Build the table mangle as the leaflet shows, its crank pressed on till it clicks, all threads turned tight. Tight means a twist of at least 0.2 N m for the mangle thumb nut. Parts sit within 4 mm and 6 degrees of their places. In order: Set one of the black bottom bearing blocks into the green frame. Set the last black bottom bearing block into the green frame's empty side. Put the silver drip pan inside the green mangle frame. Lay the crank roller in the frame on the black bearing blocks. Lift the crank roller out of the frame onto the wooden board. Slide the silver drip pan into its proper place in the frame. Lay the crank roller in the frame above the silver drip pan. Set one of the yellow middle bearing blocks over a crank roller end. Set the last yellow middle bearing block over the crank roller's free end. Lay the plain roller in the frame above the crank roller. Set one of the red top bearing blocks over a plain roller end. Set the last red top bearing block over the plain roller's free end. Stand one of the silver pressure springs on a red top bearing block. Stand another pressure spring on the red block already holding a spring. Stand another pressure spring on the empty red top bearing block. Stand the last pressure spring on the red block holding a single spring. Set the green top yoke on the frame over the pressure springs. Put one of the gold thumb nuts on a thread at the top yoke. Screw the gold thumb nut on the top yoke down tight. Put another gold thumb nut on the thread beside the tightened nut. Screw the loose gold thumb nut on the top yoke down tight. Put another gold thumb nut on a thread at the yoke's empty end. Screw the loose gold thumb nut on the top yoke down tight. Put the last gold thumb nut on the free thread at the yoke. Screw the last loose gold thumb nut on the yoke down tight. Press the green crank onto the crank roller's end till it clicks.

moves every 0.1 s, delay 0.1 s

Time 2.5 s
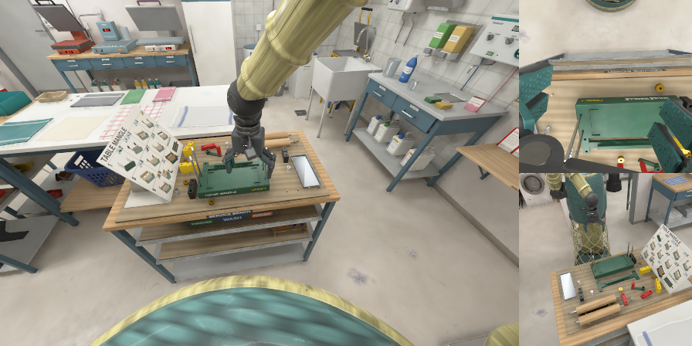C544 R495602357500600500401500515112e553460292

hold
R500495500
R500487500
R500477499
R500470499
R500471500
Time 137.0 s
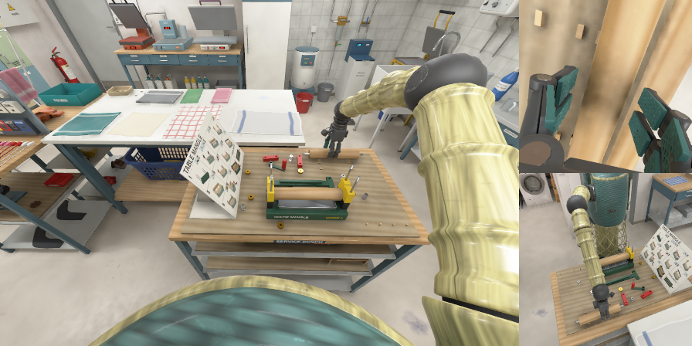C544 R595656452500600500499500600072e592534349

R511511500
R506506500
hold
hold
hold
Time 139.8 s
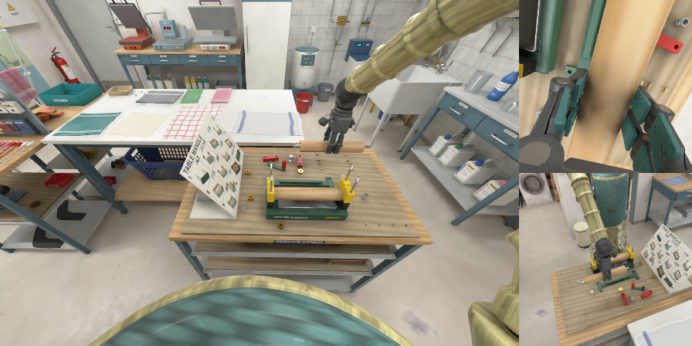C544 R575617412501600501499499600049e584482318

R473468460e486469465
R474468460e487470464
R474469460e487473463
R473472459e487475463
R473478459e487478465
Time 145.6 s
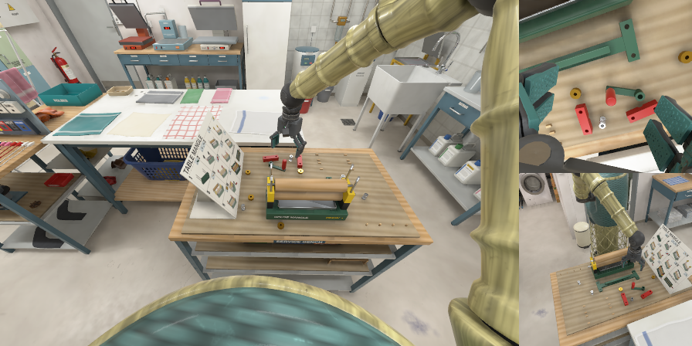C544 R528623414501600499413501550104e576491328

R480525546501471501500
R481526546501472500500e493551532
R481527545501472500500e491553530
R484529538501475500500e488550526
R487530530501480500500e488543519
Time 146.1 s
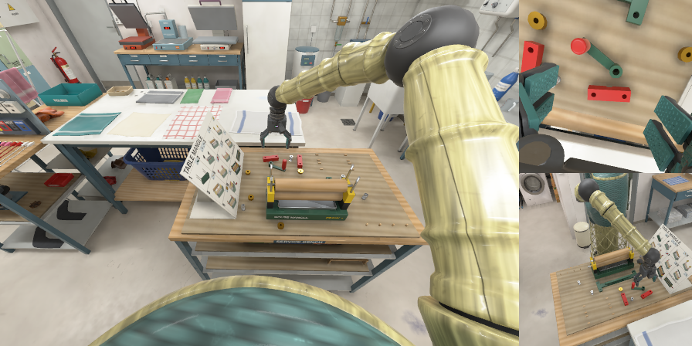C544 R518637438501600499400501499104e573518346

R492527518501487500500
R496523507501493501500
R498513501
R500504500501499500500
hold
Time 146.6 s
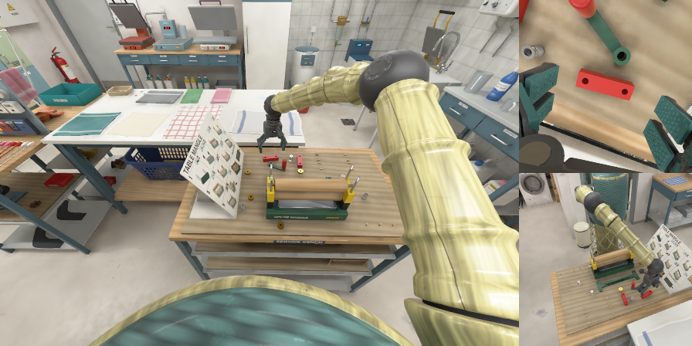C544 R515648445500600499402500482104e569533353

hold
R500508500
R500517501
R499525501
R499526502501500500500
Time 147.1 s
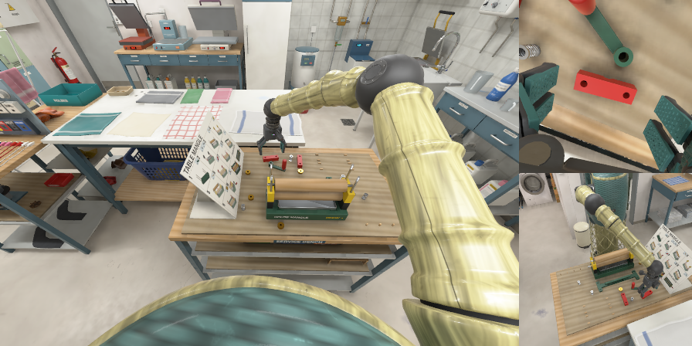C544 R515652445501600500402500481104e568535354

R499523501
R500516500e501511503
R500508499
hold
hold
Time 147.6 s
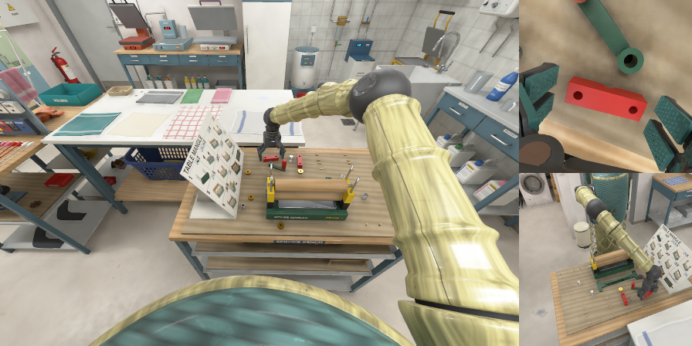C544 R514662445500600500402500481104e567542355

hold
R500500500500500500460
hold
hold
hold
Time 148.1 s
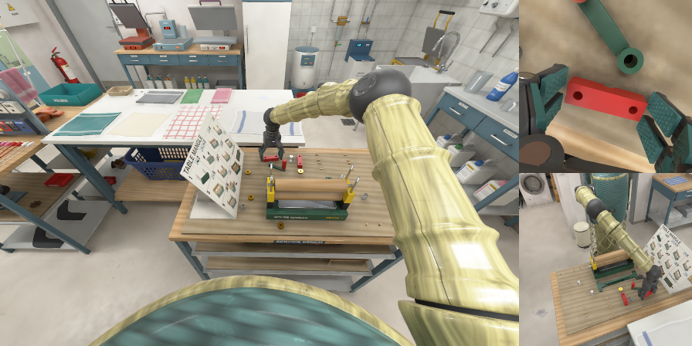C544 R514662445500600500402501481083e567542355

hold
hold
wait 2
R499489500
R499477499500499500500
R499462497500497500500
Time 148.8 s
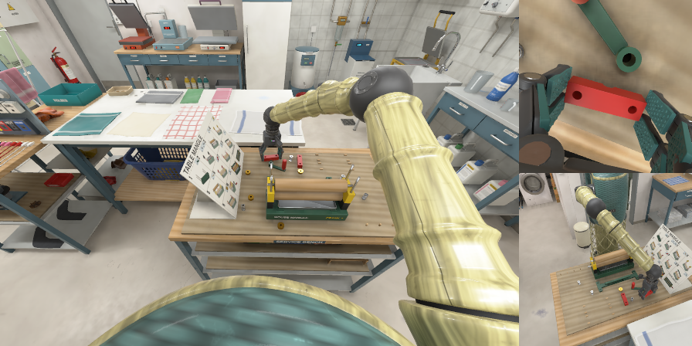C545 R514659445500600501402501481083e567541355

R499454492500494500500e509469489
R499450485500489500500e515465486
R498453477499486500500e517463483
R497457468499483500500e518462481
R496461462499482500500e520462479
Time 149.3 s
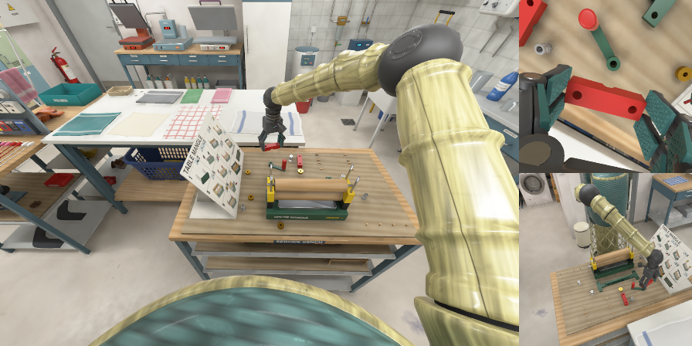C544 R514635438500600501407501464083e573524349

R496463460499481500500e520465478
R496464459499480500500e520467478
R496466458499479500500e521471477
R496467457499478500500e522473477
R496470455499478499500e522476477
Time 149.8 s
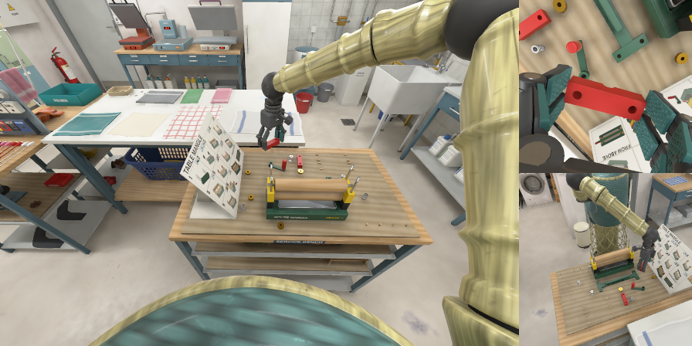C544 R512615416500600501426501432083e584504337

R496472453499477500500
R495475452499476500500
R495477451499475500500
R495480449499474500500e523488480
R496483449498474499500e524492482
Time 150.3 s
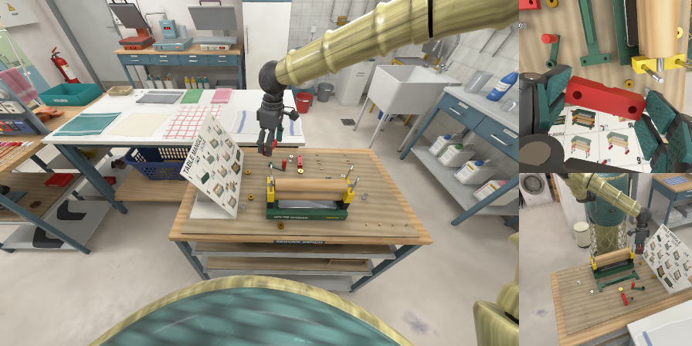C544 R511602391500600502463502407083e595492324

R496489452498475499500e520495485
R496496458499477500500e516498489
R497507473499485500500e510502497
R499515488499492500500
R499513498
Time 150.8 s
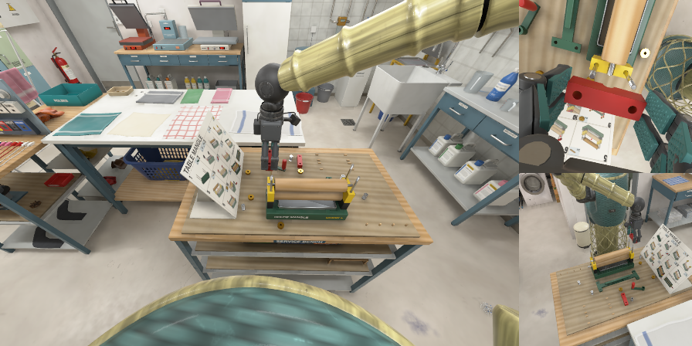C544 R510599370501600501499501400083e605489317

R499505500
hold
hold
hold
hold
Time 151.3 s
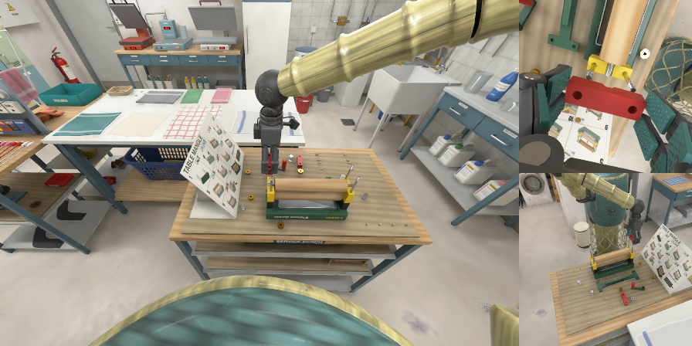C544 R509602370500600500501500400083e605490318

hold
R500500499
R502500498
R504501498
R505501497500500501500
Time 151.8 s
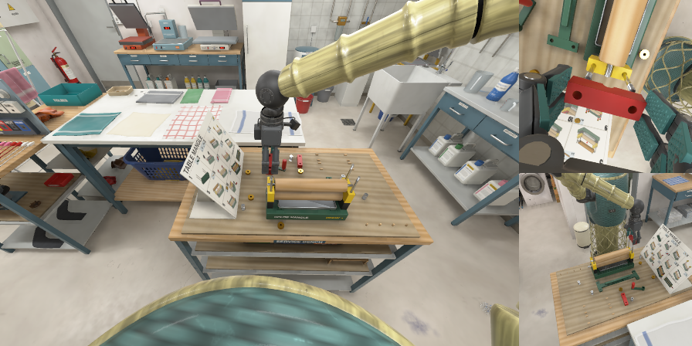C544 R510602369500600500501500400083e605490318

R504501497
R503502498
R502504499
R501505499
R500506500
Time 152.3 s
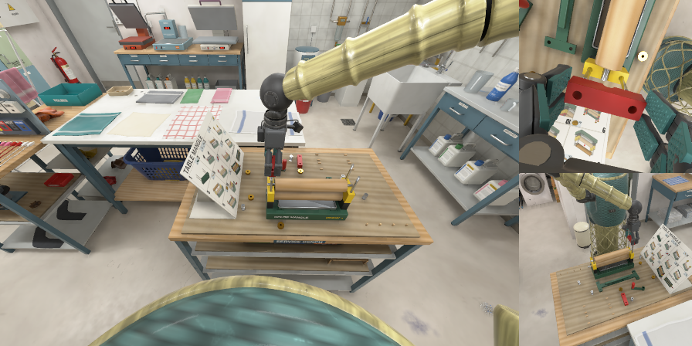C544 R512604368499600500501500400083e607490317

R500506500
R499505500
R499505499
R500505499
R500506500
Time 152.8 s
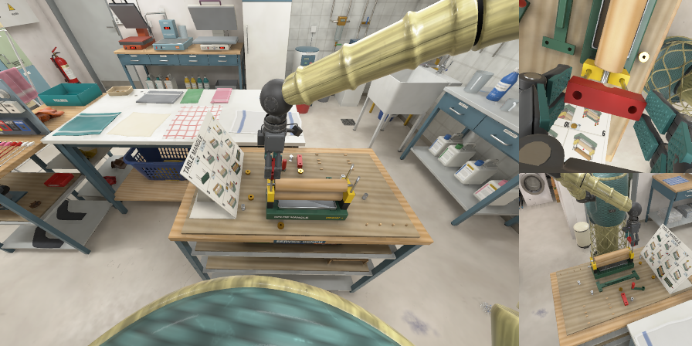C544 R512607368499600500501500400083e607491318

R500506500
R500506500e501503503
R500505500e501503503
R500505500e500503503
R500505500e499502502
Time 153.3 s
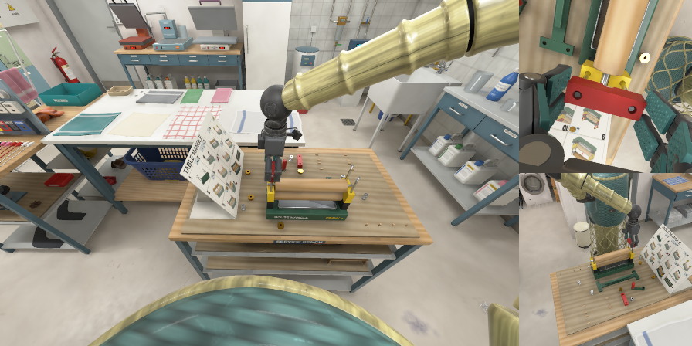C544 R512610368499600500501500400083e606493320

R499504500e499501501
Re499500501
hold
hold
R500502500
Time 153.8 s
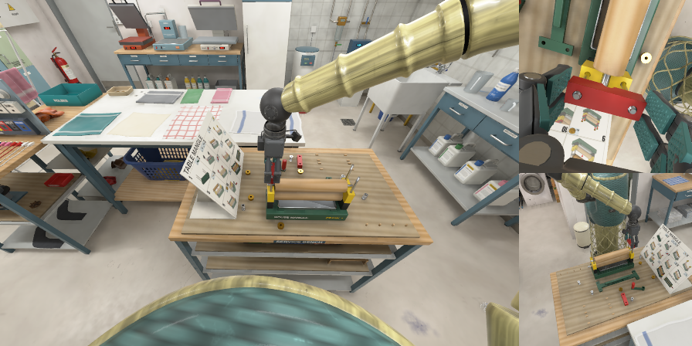C544 R512611368499600500501500400083e606493321

R500510500
R500520499
R500525500e495509510
R500524500501500500500e495510510
R500519500e496508508
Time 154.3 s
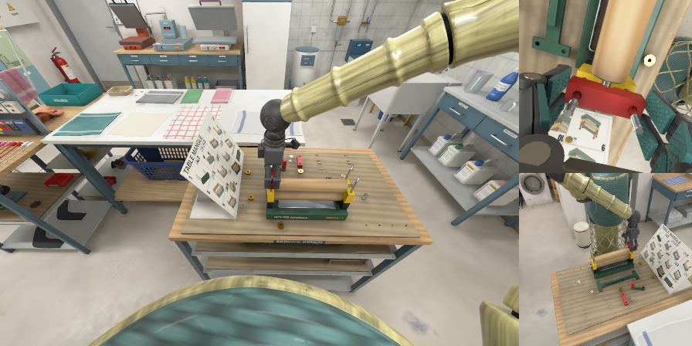C544 R512620368499600500501500400083e604495323

R500513500e496505506
R499507499e498503503
hold
R500500500
hold
R500500500500500500519
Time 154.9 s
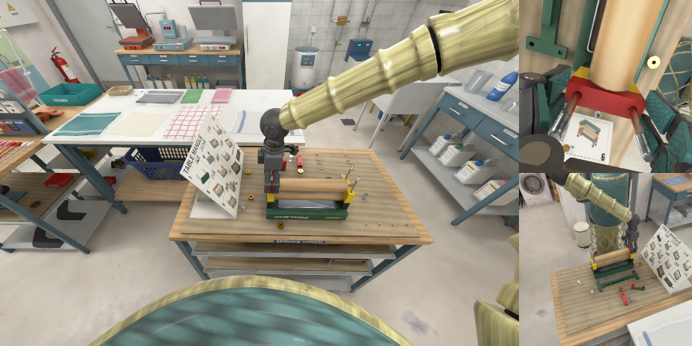C544 R512625368499600501501501400083e603498326

hold
hold
hold
hold
hold
R500489500
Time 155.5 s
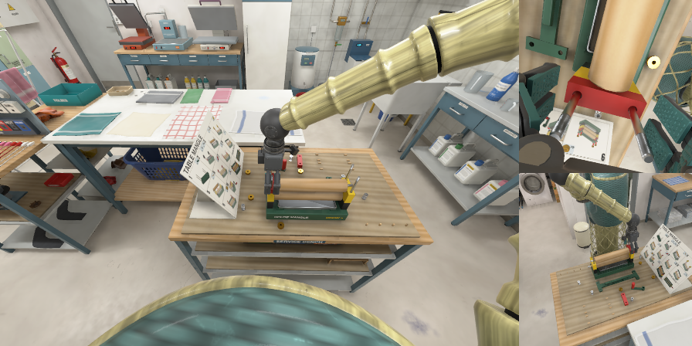C544 R512625368499600501501501400102e603498326

R500477500
R500464500
R501455501e511486482
R505452508e514489483
R511457517e513493487
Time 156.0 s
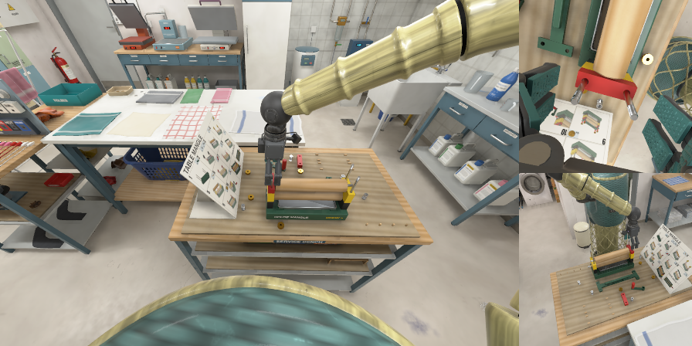C544 R512611369499600501501501400102e606493320

R518477529e511503497
R523498539e510514507
R525516543e507521514
R525524541e505523517
R524528539e504524517
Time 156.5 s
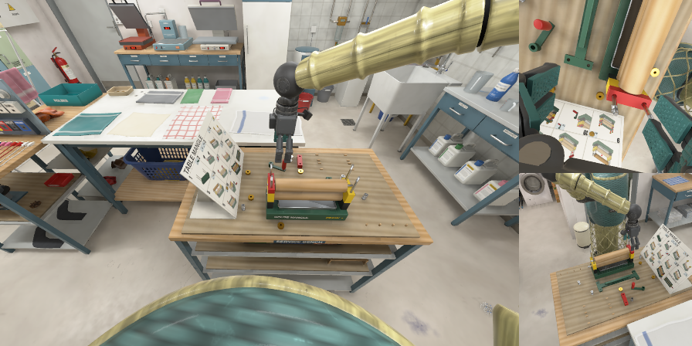C544 R522602385499600500501500400102e612496320

R524528538e503524517
R524529539501500499500e502526518
R524529539
R524530538
R523529539
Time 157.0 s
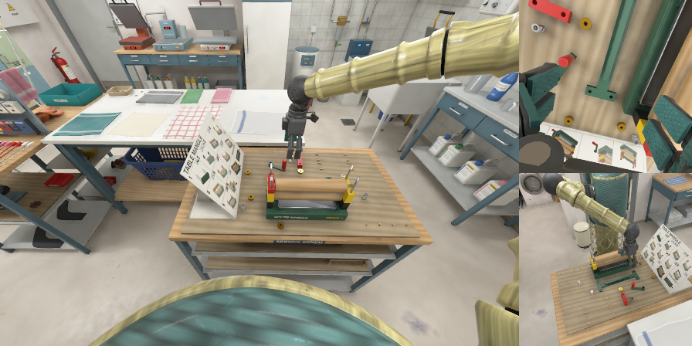C544 R534617406500600500501500400102e614510329

R523529539e498530518
R523529539e499531517
R524529539e497531517
R523529537500500499500e494531517
R519530531
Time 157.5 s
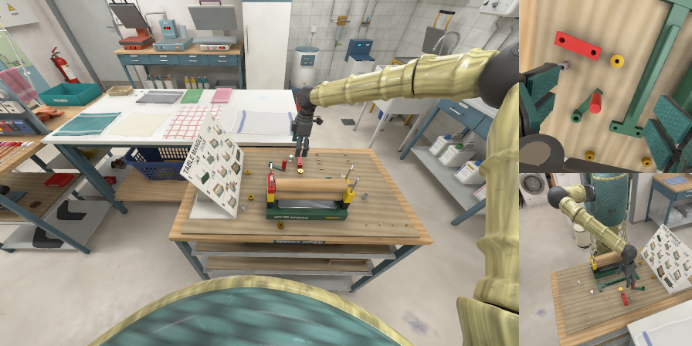C544 R546632427500600500501500400102e613525338

R514531524
R508528514
R503522505
R500512501
hold
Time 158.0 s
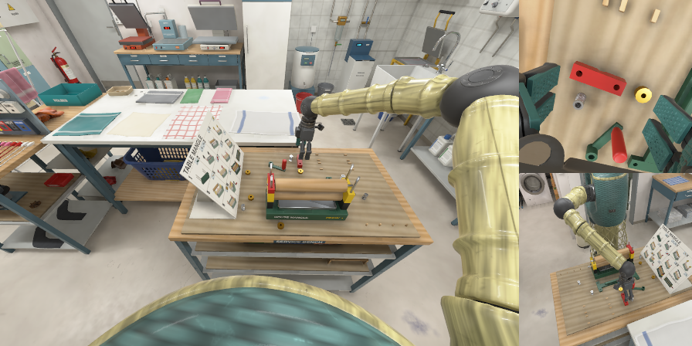C544 R553647438500600499501499400102e610538344

hold
hold
R500507504500504500503
R500514508500507500503
R500522507500506500500e496516506
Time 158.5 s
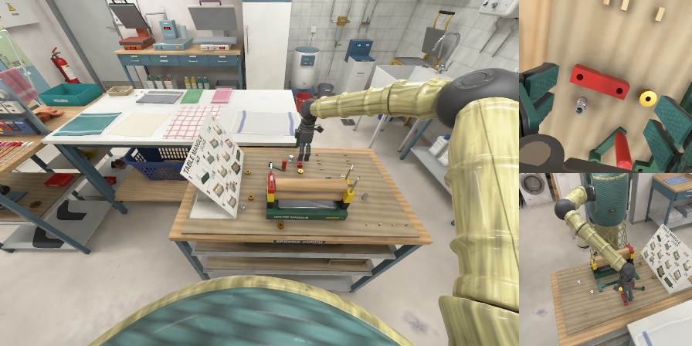C544 R553649440501600500497500400105e609539345

R500524503501504500500
R500524500
R499519500
R499511500
R500503500
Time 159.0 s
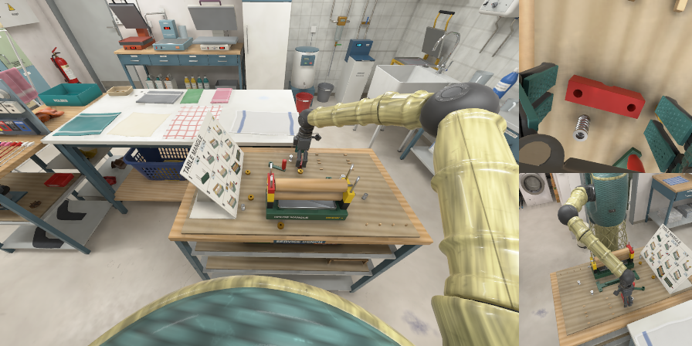C544 R553661441500600500492500400105e607546348

hold
hold
R500500500500500500460
R500500500500500500460
R500500500500500500464
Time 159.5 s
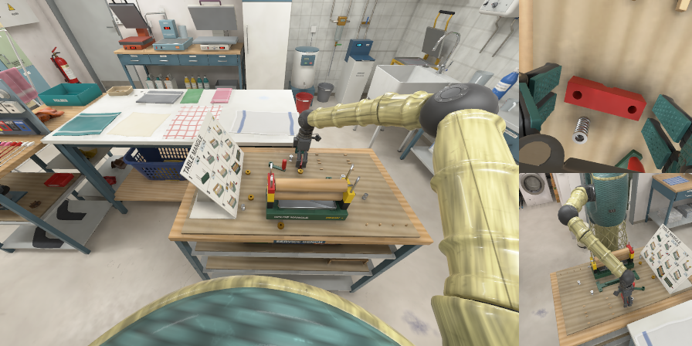C544 R553661441500600501492501400091e607546348

R500500500
hold
hold
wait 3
R500488500
R500475499
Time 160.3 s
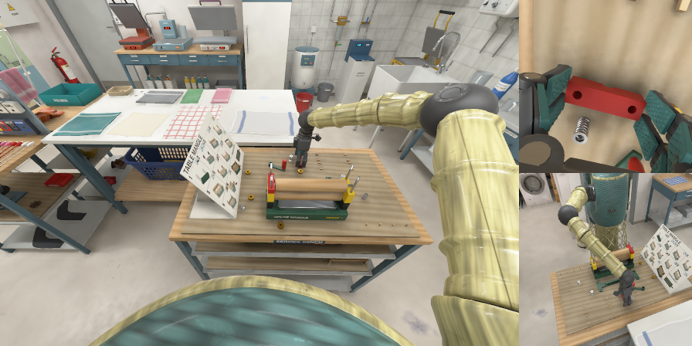C544 R553661441500600501492501400083e607546348

R502461494e510478490
R504455486e516472484
R509454476500499500500e522466478
R513458466499498500500
R514460462
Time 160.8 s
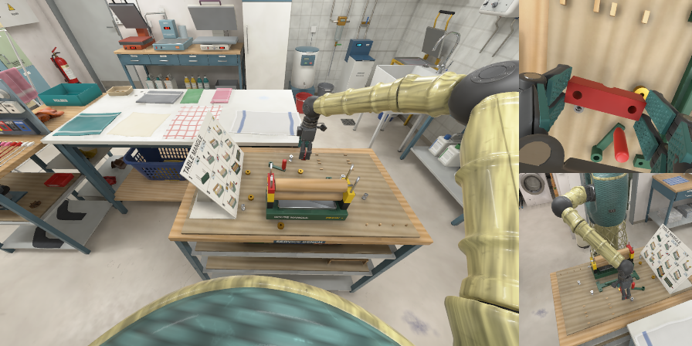C544 R555642435501600501493501400083e613533341

R514461461499499500500
R514463460499498500500e529472466
R515464459e530475464
R517466458499499500500e529477463
R517468456499499500500
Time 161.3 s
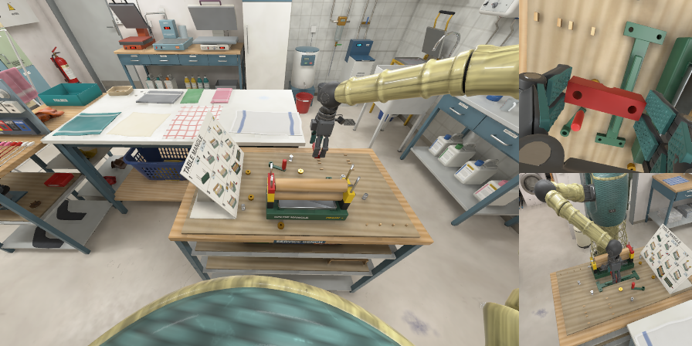C544 R564622415500600502495502400083e629516324

R517471454499498500500
R517473453499498500500
R517476452498498500500e529489458
R518479452e529493457
R518481453499498500500e528495456
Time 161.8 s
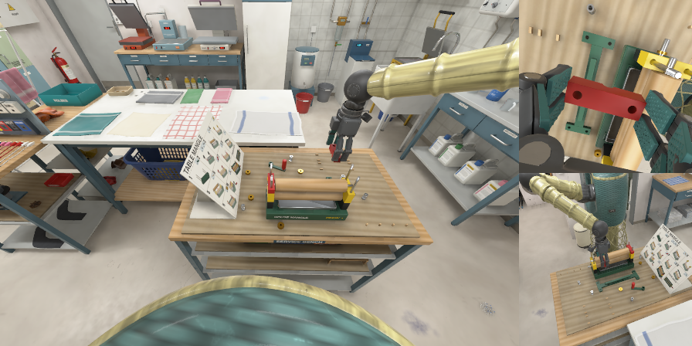C544 R574606391500600502498502400083e645506301

R517484456e525497458
R512493467e518500471
R507502480e510503485
R503505492
R500503498499499500500
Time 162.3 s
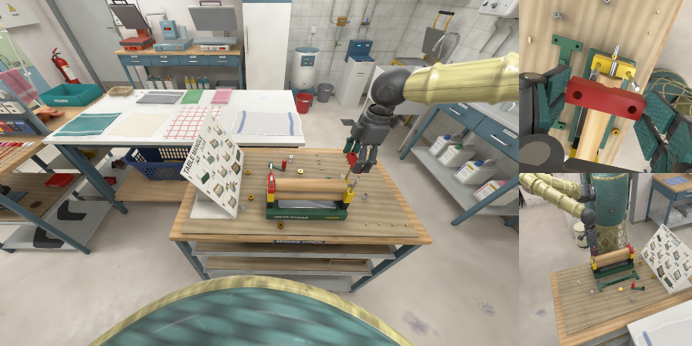C544 R582601372500600501500501400083e656505284

hold
R499499500
hold
hold
R500500499
R502500498500500499500
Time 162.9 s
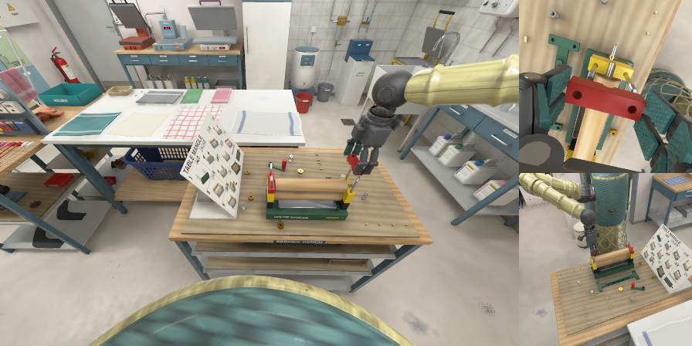C544 R582601371500600500501500400083e657505283

R503501497
R504501497500500499500
R504501497
R503503498
R502504499
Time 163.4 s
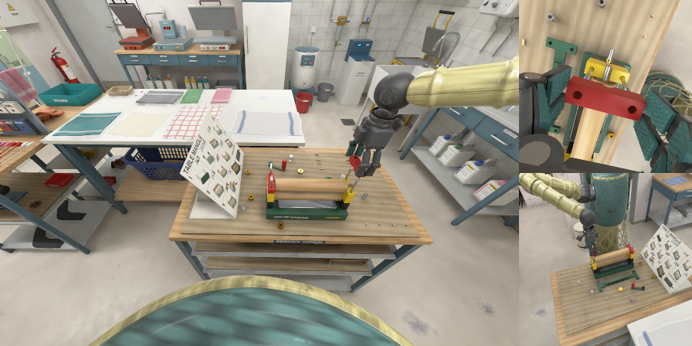C544 R584602370501600500501500400083e658505282

R501505500
R500505500
R499506500
R499505500
R500499500
